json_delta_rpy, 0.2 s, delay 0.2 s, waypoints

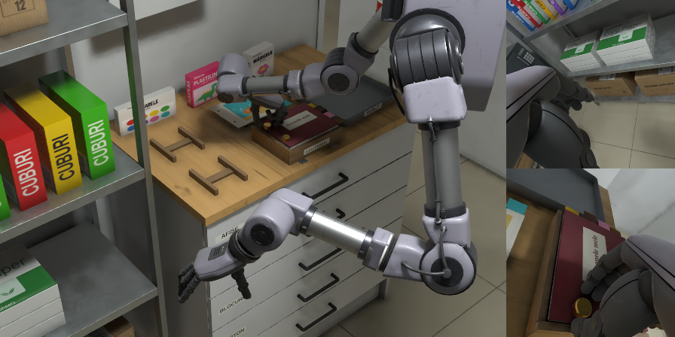R 416 -423 75, 0 0 -100, -88 -48 0, 29, tips 15 25 125, 22 68 125, 5 69 125, -11 41 66, -27 38 59. L 381 348 179, 0 0 -100, -100 0 0, 96, tips 15 12 123, 26 -105 124, 5 -106 125, -16 -106 122, -40 -102 103. Base. Camera 112 1356 1239, 15 -79 -59, -98 -19 0

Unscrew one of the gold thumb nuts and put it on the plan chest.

{"right": {"position": {"x": 0.5, "y": -0.8, "z": -3.9}, "rotation": {"roll": 0.0, "pitch": 0.0, "yaw": -1.5}, "grip": 0.28, "thumb": {"thumb_x": 0.0, "thumb_y": 3.0, "thumb_z": 0.0}, "index": {"index_x": -0.3, "index_y": 0.1, "index_z": -0.4}, "middle": {"middle_x": 0.0, "middle_y": -0.5, "middle_z": 0.0}, "ring": {"ring_x": 0.2, "ring_y": -0.8, "ring_z": 0.0}, "little": {"little_x": 0.3, "little_y": 0.1, "little_z": 0.3}}, "left": {"position": {"x": 0.2, "y": -0.2, "z": -0.3}}, "base": {"forward": 0.3, "left": 0.2, "turn_left": 0.0}}
